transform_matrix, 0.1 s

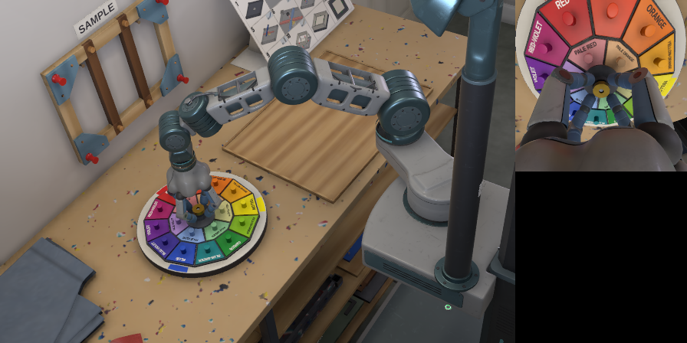R 570 258 64, -1 -1 -100, -99 -17 1, 37, tips 0 -28 158, 28 0 158, 0 28 157, -28 0 157. Base. Camera -376 1017 1388, 48 -50 -72, -80 -58 -13
matrix: 0.171 -0.985 -0.005 0.570 -0.985 -0.171 -0.005 0.258 0.004 0.006 -1.000 0.064; gripper: 0.037; thumb: 0.000 -0.028 0.158; index: 0.028 0.000 0.158; middle: 0.000 0.028 0.157; ring: -0.028 0.000 0.157
base: 0.000 0.000 0.000

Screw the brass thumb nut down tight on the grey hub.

matrix: 0.169 -0.986 -0.005 0.570 -0.986 -0.169 -0.005 0.258 0.004 0.006 -1.000 0.064; gripper: 0.028; thumb: 0.000 -0.023 0.158; index: 0.023 0.000 0.158; middle: 0.000 0.024 0.157; ring: -0.023 0.000 0.157
